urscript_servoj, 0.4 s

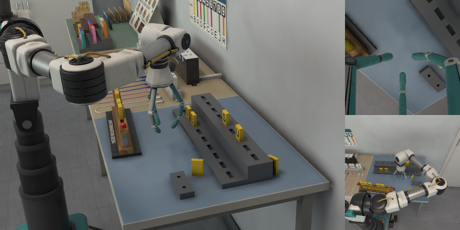R joints 96 72 -92 115 -88 89 -64, 428 -287 131, 0 3 -100, 29 -96 -2, 47, tips 0 -30 199, 25 15 199, -25 15 199. Torso joints 327. Base. Camera 140 -1666 813, 21 89 -42, 97 -25 -6
servoj([1.6721, 1.2483, -1.6017, 1.9996, -1.5395, 1.5598, -1.1192])
rq_move(187)
set_thumb([0.000, -0.030, 0.199])
set_index([0.025, 0.015, 0.199])
set_middle([-0.025, 0.015, 0.199])
set_torso([0.327])
set_base([0.000, 0.000, 0.0000])

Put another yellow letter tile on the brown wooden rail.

servoj([1.5931, 1.2815, -1.5947, 1.7565, -1.5945, 1.5210, -0.7460])
rq_move(186)
set_index([0.025, 0.014, 0.199])
set_middle([-0.025, 0.015, 0.200])
set_torso([0.331])
set_base([0.000, 0.000, -0.0002])
